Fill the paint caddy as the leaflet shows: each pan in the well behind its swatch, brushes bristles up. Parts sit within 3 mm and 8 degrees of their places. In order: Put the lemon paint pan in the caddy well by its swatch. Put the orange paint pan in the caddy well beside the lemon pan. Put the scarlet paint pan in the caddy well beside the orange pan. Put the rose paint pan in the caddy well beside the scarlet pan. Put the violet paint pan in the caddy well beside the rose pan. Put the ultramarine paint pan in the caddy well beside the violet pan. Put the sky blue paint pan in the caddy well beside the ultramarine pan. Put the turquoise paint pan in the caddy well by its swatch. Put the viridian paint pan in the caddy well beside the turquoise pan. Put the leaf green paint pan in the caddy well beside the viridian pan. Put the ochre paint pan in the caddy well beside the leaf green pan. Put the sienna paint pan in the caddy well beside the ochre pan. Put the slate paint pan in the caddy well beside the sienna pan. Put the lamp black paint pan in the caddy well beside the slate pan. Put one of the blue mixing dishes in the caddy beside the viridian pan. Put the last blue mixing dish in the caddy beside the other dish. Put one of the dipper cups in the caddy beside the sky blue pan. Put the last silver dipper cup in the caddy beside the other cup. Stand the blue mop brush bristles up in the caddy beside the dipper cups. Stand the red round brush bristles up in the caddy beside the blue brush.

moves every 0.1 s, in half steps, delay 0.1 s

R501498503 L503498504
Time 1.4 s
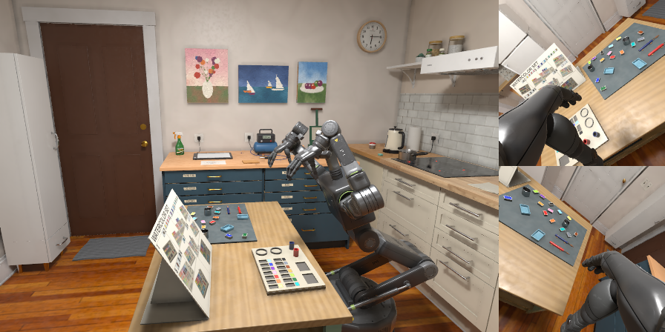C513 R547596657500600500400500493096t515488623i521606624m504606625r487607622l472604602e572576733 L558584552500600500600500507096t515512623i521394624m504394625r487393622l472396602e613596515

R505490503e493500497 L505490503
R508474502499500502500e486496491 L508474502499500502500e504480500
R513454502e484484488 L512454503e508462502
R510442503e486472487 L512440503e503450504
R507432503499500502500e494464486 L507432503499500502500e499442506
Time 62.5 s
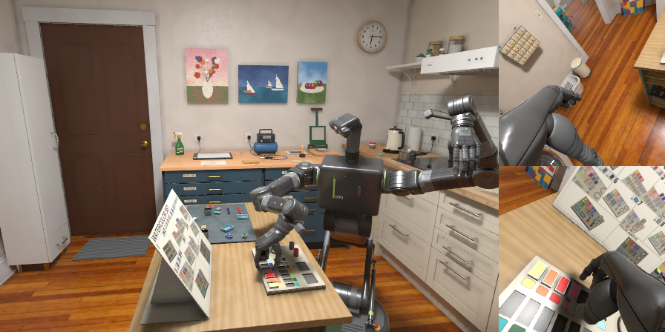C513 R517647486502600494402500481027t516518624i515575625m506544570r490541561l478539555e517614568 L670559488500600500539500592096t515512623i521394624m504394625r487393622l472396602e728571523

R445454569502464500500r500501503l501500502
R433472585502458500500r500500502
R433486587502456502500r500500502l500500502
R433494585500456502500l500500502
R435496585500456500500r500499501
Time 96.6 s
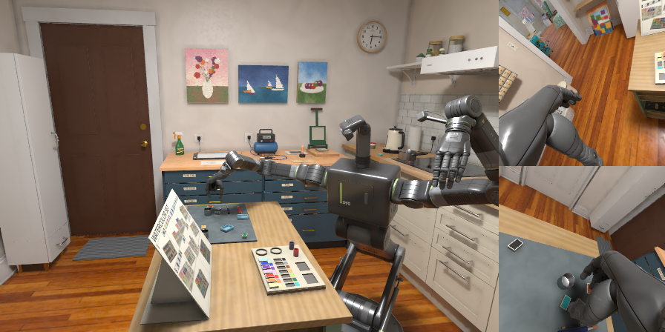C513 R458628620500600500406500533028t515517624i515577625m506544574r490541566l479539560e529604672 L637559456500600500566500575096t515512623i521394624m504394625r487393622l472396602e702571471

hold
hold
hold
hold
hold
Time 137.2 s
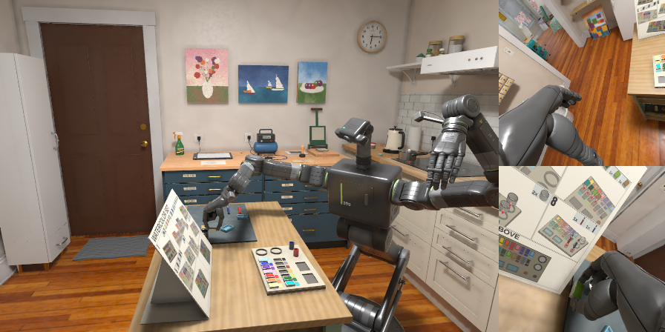C513 R466636538498600496400498507014t515526624i515566626m507544564r491541557l478542552e508587617 L634559454500600500568500574096t515512623i521394624m504394625r487393622l472396602e700571467

R598498422496490500500t501508498i501492497r499502499
R598498422496490500500t501506499i501494498l500500501e505494438
R596498423495490502500i501495499m500500502r500501501l500499501e509488433
R596498423497490503500t500509498i501492498l501499502e512488430
R596498421495490502500t501513497i502488497m500500501l501500501e516490425
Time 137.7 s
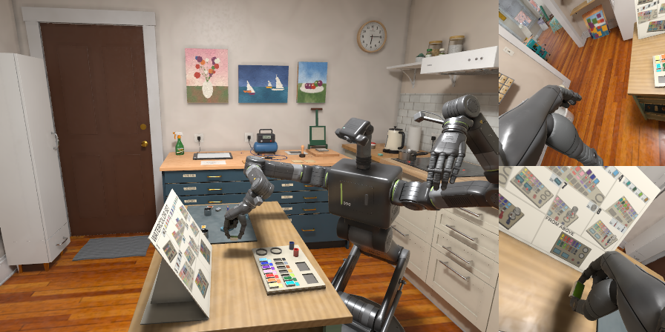C513 R489636519496600492400496500015t515526624i515567625m507545564r490542557l478541552e509586604 L634559454500600500568500574096t515512623i521394624m504394625r487393622l472396602e699571467

R597498419496488500500m500500499r500500499l501500500
R595498420496488500500t501512497l500501499
R594498422495490502500i501488497r500501499
R596498423495490502500m500500499r500501499e535496413
R596502423495490502500e542494413
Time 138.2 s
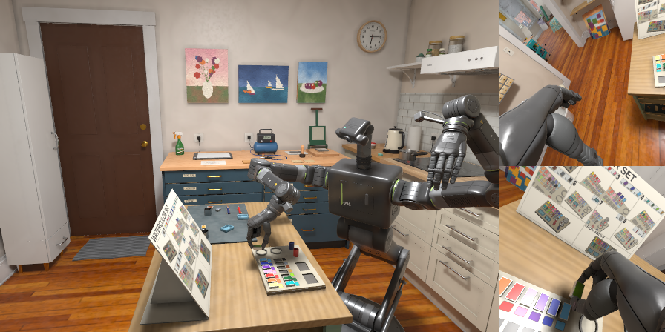C513 R512636500495599489401494491014t515527624i515567625m507545563r490543557l478542551e514585585 L635559454500600500568500574096t515512623i521394624m504394625r487393622l472396602e700571467

R591508423495490502500
R584528431495490502500t501511497
R572546440496492500500i502489497
R549554461497494501500t501510497
R525548480
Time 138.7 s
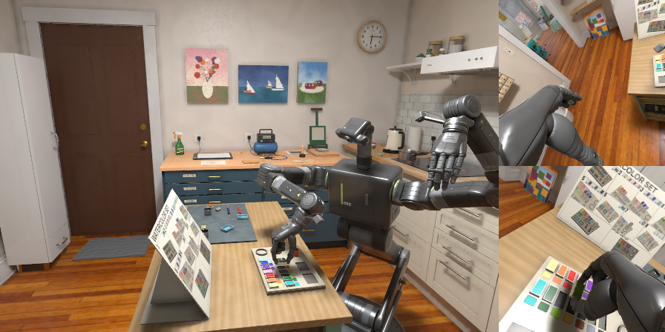C513 R532642483495599485402493484014t515527624i515567625m507545563r490543556l478542551e523587566 L635559454500600500568500574096t515512623i521394624m504394625r487393622l472396602e700571467

R508530497t501512497i502487497
Rt501514497i501486496
Rt501515497
hold
Rt501514496
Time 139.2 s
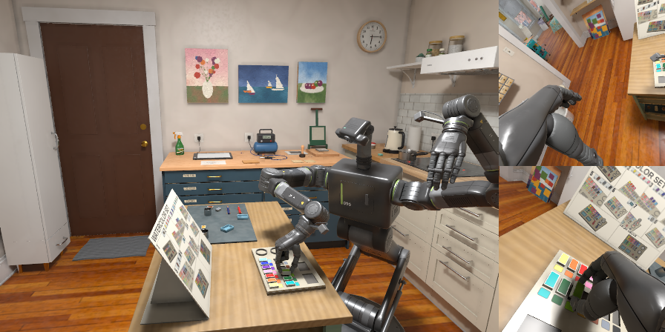C513 R534647481495599485402492483014t515526624i515566625m507545563r490543556l478542551e525591563 L635559454500600500568500574096t515512623i521394624m504394625r487393622l472396602e699571467

Rt501512497i502487497
Rt501511497i502489497
R499498504t501510498
Ri502490498
R499498504t500509498
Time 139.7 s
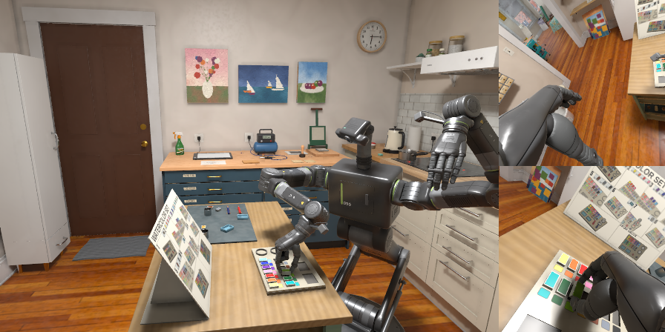C513 R533647481495599485402492483014t515526624i515566625m507545563r490543556l478542551e525591563 L635559454500600500568500574096t515512623i521394624m504394625r487393622l472396602e699571467

hold
Ri501491498
Ri501492498
R499500504496500500500t501507499i500493498m500500501
R499504504492502499500r500499501l500499501e496500505
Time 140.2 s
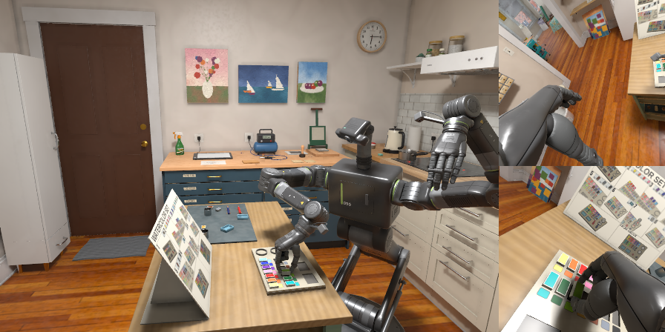C513 R533648481495599485402492483014t514526624i516566626m507545563r490543556l478542551e525591563 L635559454500600500568500574096t515512623i521394624m504394625r487393622l472396602e699571467

R500508506492502499500t501506499m500500502
R499506504i501494499l501499501
R500504506m500500502r500500501
R502502507
R502500507500500496500
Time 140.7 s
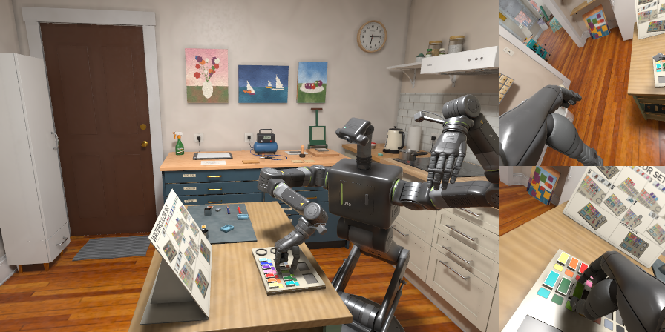C513 R533649482495598481402492484015t515526625i515567626m507545565r490542558l479541552e524592564 L635559454500600500568500574096t515512623i521394624m504394625r487393622l472396602e699571467

R499500504501500487500
R496502500510502485500r500500501l500500501
R496504494524502492500t500506499m500500501
R500502494528500500500t500505499i501495499
R501500496518500503500r500499501
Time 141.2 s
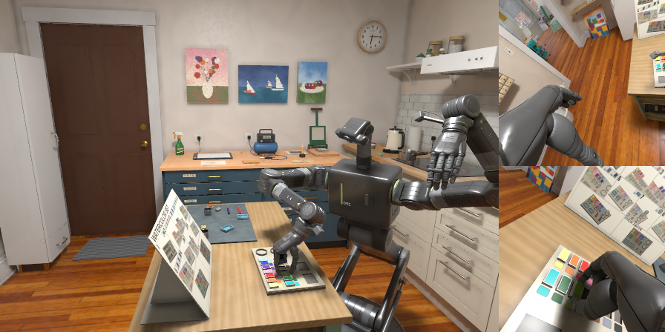C513 R533650481501600490401500485015t515525625i515566626m507545566r490542559l478541553e525592563 L635559454500600500568500574096t515512623i521394624m504394625r487393622l472396602e699571467

Rm500499501l500499501
Rt500506499
hold
Rt500505499i500495499
R499498502t500502500i500499500
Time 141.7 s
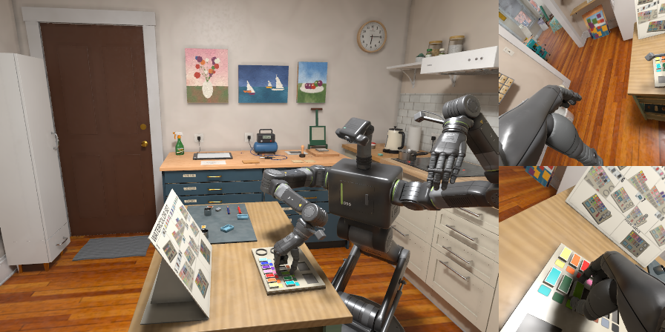C513 R533650481500600496401500485015t515526625i516567626m507544567r490541560l478540554e527592560 L635559454500600500568500574096t515512623i521394624m504394625r487393622l472396602e699571467

Rt500499500i500501500
Rt500498500i500502500
Rt500498500i500502500
Rt500498500i500503500
R501496503t500494500i500507500m500500501r500500501
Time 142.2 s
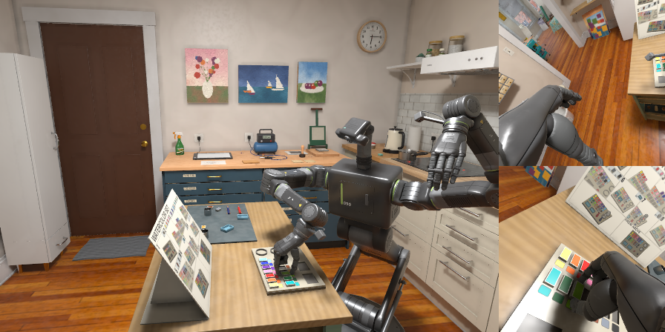C513 R533650481500600496401500485017t514523625i516568626m507544567r490541560l478540554e527592560 L635559454500600500568500574096t515512623i521394624m504394625r487393622l472396602e699571467

R501492503t501492500i500511500m500500504r500500502l500500502
R499486504t501494500i500510500m499500505r500501503l501499504
R494466511500496500500t501498500i500503500m499500505r500501503
R483450521500490500500r500500502e483468528
R461444545500480500500t500501500i500498500m500500502r500500502l500500502e459464563
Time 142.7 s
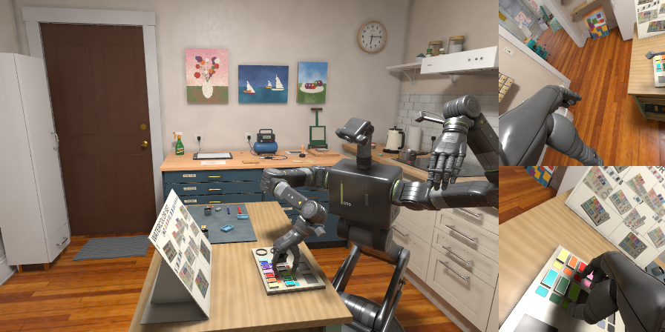C513 R532645483500600496402500482029t515517625i516578626m506543573r490542563l479539558e526589562 L635559454500600500568500574096t515512623i521394624m504394625r487393622l472396602e699571467

R439452571500470500500e440472597
R423470589502462501500r500499501e432484622
R420484592502458501500r500499501
R419494593502458501500
R419500593500458500500r500499501
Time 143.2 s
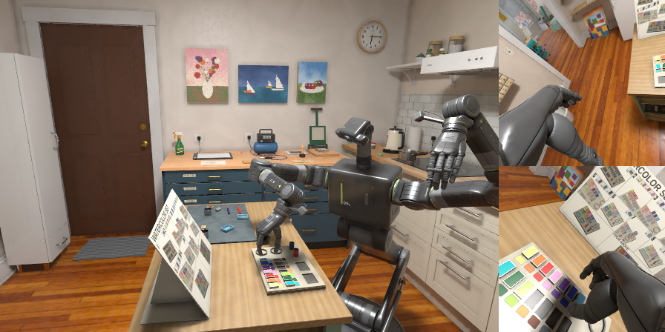C513 R517639499501600497409499457028t515517625i516577626m506543574r490541565l479539559e514585583 L634559454500600500568500574096t515512623i521394624m504394625r487393622l472396602e700571467

R419498593500458500500e470516641
R419498595500458500500e482518637
R419498595500458500500e494514635
R419500593500458500500
R420498592501458503500
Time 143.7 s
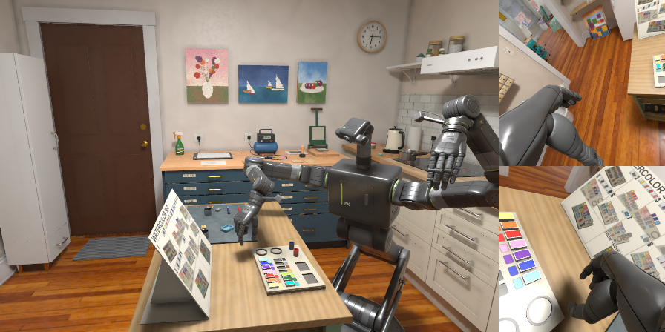C513 R498639521501600497429499430028t515517625i516577626m506543574r490540566l479539559e508589616 L634559454500600500568500574096t515512623i521394624m504394625r487393622l472396602e700571467

R418496593501456503500
R419498593502456501500
R420500592500458500500
R420498592500458500500
R419498593501456503500
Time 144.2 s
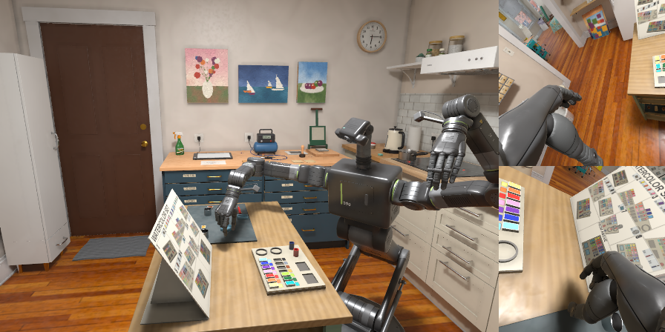C513 R479639542501600498457499410028t515517625i516577626m506543574r490540566l479539559e511594639 L634559454500600500568500574096t515512623i521394624m504394625r487393622l472396602e699571467

R419496593501456503500e511506528
R422498592501456503500e502502507
R420498592501456503500e497502492
R421502590502456501500e492504476
R427512584502460501500
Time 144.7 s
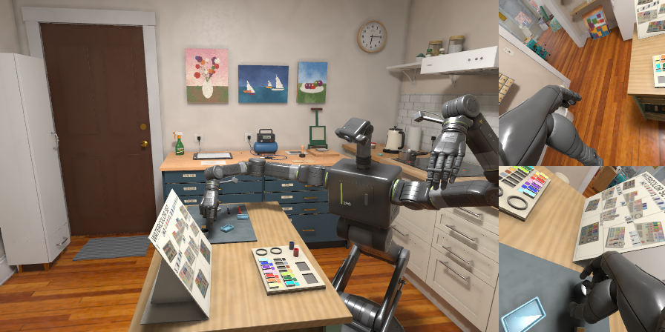C513 R460639564500600499491499400028t515517625i516577626m506543574r490540566l479539559e513596644 L634559454500600500568500574096t515512623i521394624m504394625r487393622l472396602e700571467

R435526576499464502500
R456536554499474502500
R475540531501486503500
R491526512
R499510504502498501500
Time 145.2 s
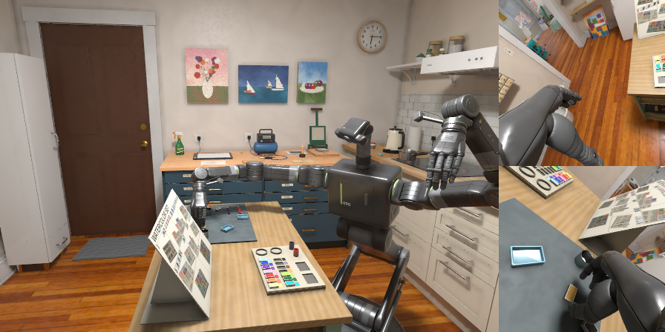C513 R448646577500600499512499401028t515517625i516577626m506543574r490540566l479539559e510599636 L634559454500600500568500574096t515512623i521394624m504394625r487393622l472396602e699571467

hold
hold
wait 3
R504496500
hold
hold
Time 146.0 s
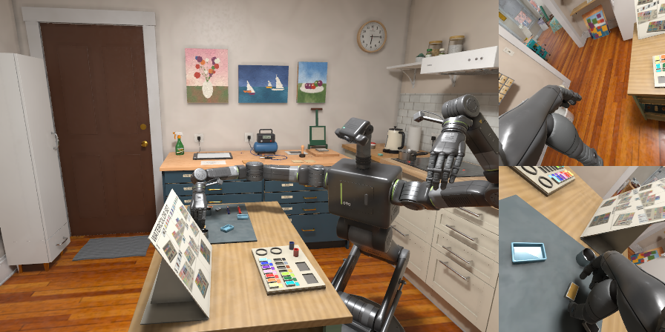C513 R448647577500600500513500401028t515517625i516577626m506543574r490540566l479539559e510599635 L634559454500600500568500574096t515512623i521394624m504394625r487393622l472396602e699571467

hold
R504514501500502500500t500503500i500497500
R504528501500504500500t500509500i500491500
R504528501t500502499i500498499
R502514501t500507499i500493499m500500499r500500499l500500499
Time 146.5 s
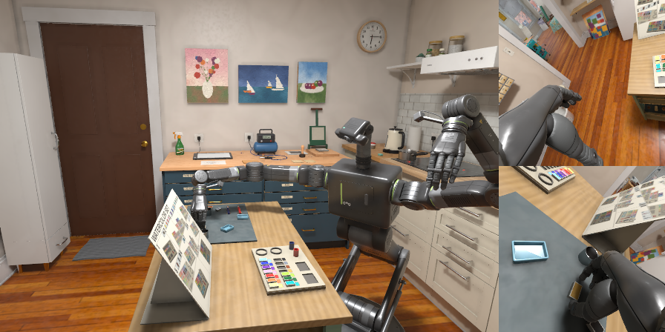C513 R448651577500600500511500401021t515522625i516572626m506543574r490540566l479539559e510600636 L634559454500600500568500574096t515512623i521394624m504394625r487393622l472396602e699571467

Rt499503500i499495500m500500501r499500500l501500500
Ri499496500
Rt500503500i500496500m500500501r500500501l500500501
hold
Rt501508498i501491498m500500497r500501498l500500498
R504494500t501513496i502486496r500500497
R508472495500502500500m500500497l501501497
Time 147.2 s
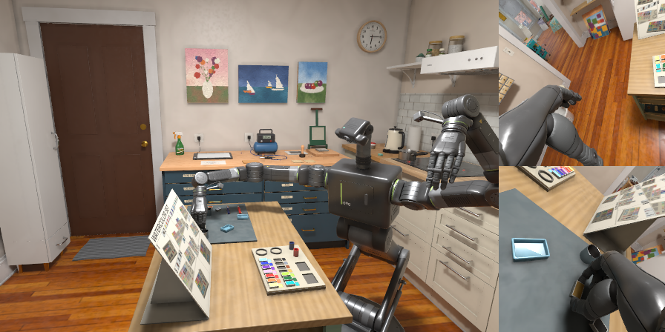C513 R448652577500600500511500401014t515526624i515568626m506543574r490540566l478539559e510601636 L634559454500600500568500574096t515512623i521394624m504394625r487393622l472396602e699571467

R516448485499508502500t501514496i502486496m500500497r500500497l501501497
R538434463497518501500t501514497m500500497r500500497
R558440443496528499500m500500497r500500497l500500498e515478544
R573456425496536499500m500500497r500500497l500500498
R581474417496540499500
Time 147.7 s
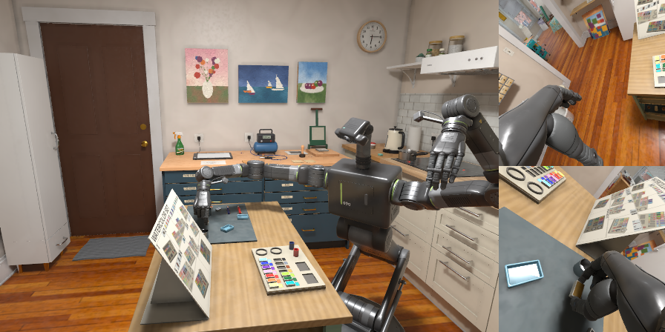C513 R454642571500600499501499400013t515527624i516566625m506543569r490540561l479540555e512598642 L634559454500600500568500574096t515512623i521394624m504394625r487393622l472396602e699571467

R582488414494542498500m500500497r500501497l500501498
R581494415494542498500
R584496414494542498500
R583496416494542498500m500501498r500501498l500501498e493486480
R584496414493542495500e488482465
